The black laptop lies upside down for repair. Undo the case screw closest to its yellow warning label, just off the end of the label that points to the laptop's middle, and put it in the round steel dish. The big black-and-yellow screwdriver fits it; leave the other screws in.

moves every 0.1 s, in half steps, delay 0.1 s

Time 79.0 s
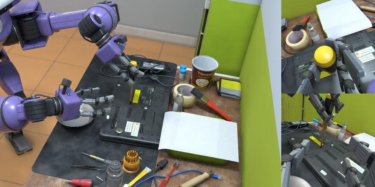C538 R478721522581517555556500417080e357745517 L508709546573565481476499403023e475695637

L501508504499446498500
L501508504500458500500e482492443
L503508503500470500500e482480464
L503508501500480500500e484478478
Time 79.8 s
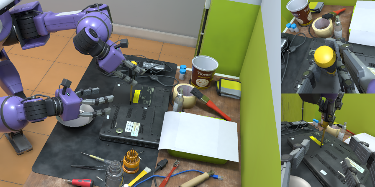C538 R478721522581517555556500417080e356745517 L508709547573565520527499404023e468688617

L499496498499522498500
L501498497500538500500
L503500495499554503500e522504581
L499502492499574503500
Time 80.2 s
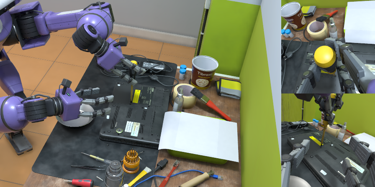C538 R478721522581517555556500417080e357745517 L509708547576564507510499401023e470689624

L497502490501590502500e529542623
L496502493501600502500e521552632
L496500493499602503500
L494496494498596501500
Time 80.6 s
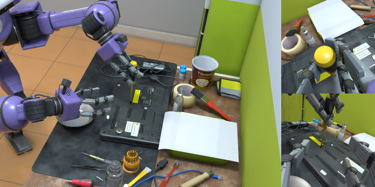C538 R478721522582517555556500417080e356745517 L508709544560565454440500420023e475697655

L492496496498588501500
L495498497498584501500
L495498497498582501500
L495500497499582503500
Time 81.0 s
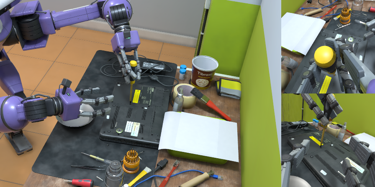C538 R478721522582517555556500417080e356745517 L506709544518566427403499475023e475700664

L493498498501584502500
L494498500500586500500e509500411
L493500498498574501500
L493500498498558501500
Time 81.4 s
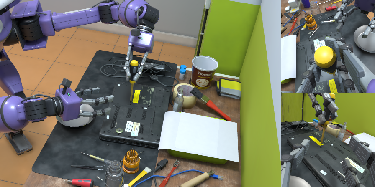C538 R478721522582517555556500417080e356745517 L505708544475565428405499531023e477700653

L494502500500540500500
L496500499502524499500
L498502501502512499500
L498506501
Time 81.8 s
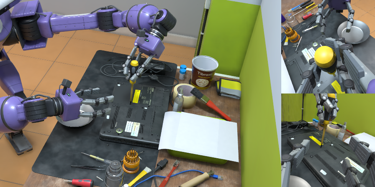C538 R478721522582517555556500417080e356744518 L504708544453565439420499560023e476700635

L500508500
L500508500
hold
hold
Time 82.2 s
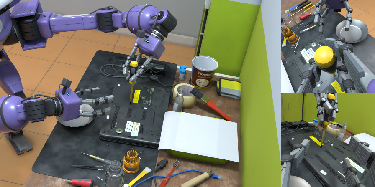C538 R478721522582517555556500417080e356744518 L504709544453565440421499562023e476700635

L499508496502496499500
L498510494504490499500
L501508496504480499500
L505508496503470501500
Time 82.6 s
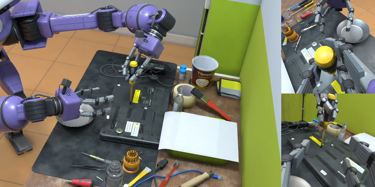C538 R478721522581517555556500417080e356744518 L503709544456566439419500559023e476700637

L508508498501460502500
L508508498501450502500
L508510498503438501500
L508510499503430501500
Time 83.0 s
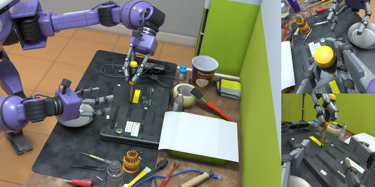C538 R478721522581517555556500417080e356744518 L504709543475566429405499532023e477701651

L509510501503426501500
L511510501503422501500
L511510501503422501500e496488501
L509510503501422502500
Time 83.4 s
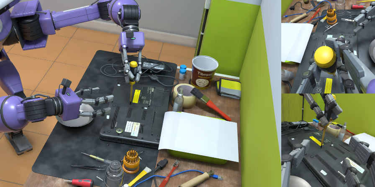C538 R478721522581517556556500417080e357745518 L506709543523566429405500469023e475699663

L510510505501420502500
L510510505501418502500
L508510504501418502500
L506510506500420500500e497480404
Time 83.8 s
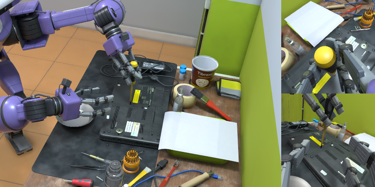C538 R478720522581517555556500417080e357745517 L508709544555566449433499425023e476697654

L506510506500422500500e490478396
L504508507500426500500e484480398
L502508508500434500500
L502508506500444500500
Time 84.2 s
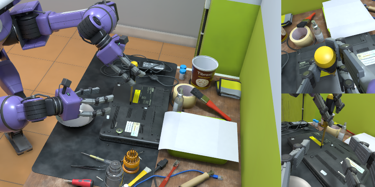C538 R478721522582517555556500417080e356744518 L509709546574566488486499401023e474692633

L502508506500454500500
L501508504500464500500
L501508502500476500500e486490471
L501508502500486500500e489484487
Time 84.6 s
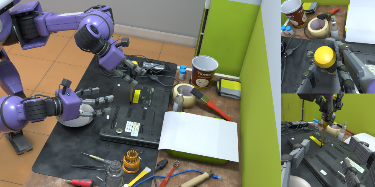C538 R478721522582517555556500417080e356745518 L509709547573566517524498403023e469690617

L503502501e493484498
L502496499
L502494499500506500500
L499496498500518500500
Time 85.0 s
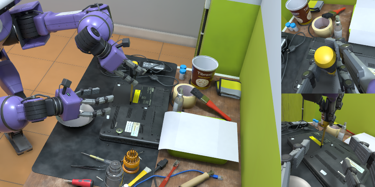C538 R478721522581517555556500417080e356744518 L509709547572567519527499404023e468688618

L501498497500534500500
L500500494500550500500
L499500492500568500500
L497500490501584502500
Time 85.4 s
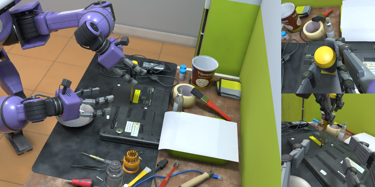C538 R478721522581517555556500417080e356744518 L509708546575566496495499400023e473690632

L497502490499598504500
L495500491499604503500
L492498494498600501500
L490498495498592501500
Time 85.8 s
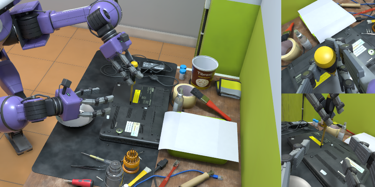C538 R478721522582517555556500417080e356744518 L508709544552567447429500429023e475697658

L492498494498588501500
L492498496498584501500
L493498498499580503500
L493498498501584502500
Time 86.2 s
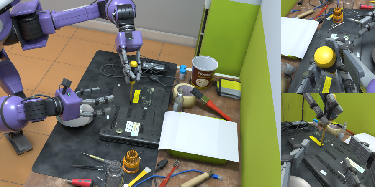C538 R478721522582517555556500417080e356744518 L506709543509567426401499487023e475699661

L491498499500588500500
L492500501498578501500e503494405
L492500501498562501500e498490402
L492496501500544500500e493496418
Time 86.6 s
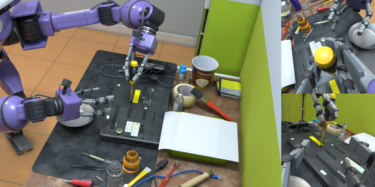C538 R478721522582517555556500417080e357745517 L505708543464566434411499546023e476699642

L494500500502526499500
L498504501500512500500
L498506501500504500500
L500508500
